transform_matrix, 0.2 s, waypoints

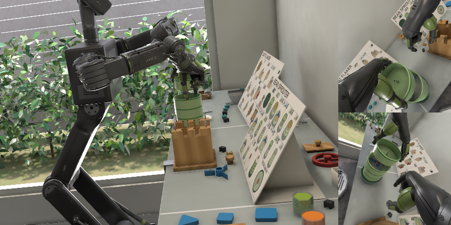R 432 -275 213, 0 1 -100, 51 86 0, 29, tips 15 16 124, 15 78 125, 6 43 74, -10 40 66, -21 39 60. L 416 -118 237, -1 1 -100, -94 34 2, 96, tips 15 15 121, 21 -112 120, 4 -111 124, -13 -107 121, -28 -103 103. Base. Camera 487 -1898 583, -9 96 -26, 99 6 -13
right matrix: -0.862 0.508 -0.003 0.432 0.507 0.862 0.007 -0.275 0.006 0.005 -1.000 0.213; gripper: 0.029; thumb: 0.015 0.016 0.124; index: 0.015 0.078 0.125; middle: 0.006 0.043 0.074; ring: -0.010 0.040 0.066; little: -0.021 0.039 0.060
left matrix: -0.343 -0.939 -0.014 0.416 -0.939 0.343 0.007 -0.118 -0.002 0.015 -1.000 0.237; gripper: 0.096; thumb: 0.015 0.015 0.121; index: 0.021 -0.112 0.120; middle: 0.004 -0.111 0.124; ring: -0.013 -0.107 0.121; little: -0.028 -0.103 0.103
base: 0.000 0.000 0.000

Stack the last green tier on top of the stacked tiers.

right matrix: -0.862 0.507 -0.003 0.432 0.507 0.862 0.006 -0.274 0.006 0.004 -1.000 0.213; gripper: 0.030; ring: -0.010 0.040 0.065; little: -0.021 0.039 0.059
left matrix: -0.344 -0.939 -0.013 0.414 -0.939 0.345 0.002 -0.125 0.003 0.013 -1.000 0.238; thumb: 0.012 0.009 0.122; index: 0.021 -0.108 0.122; middle: 0.005 -0.100 0.126; ring: -0.012 -0.103 0.122; little: -0.028 -0.105 0.103
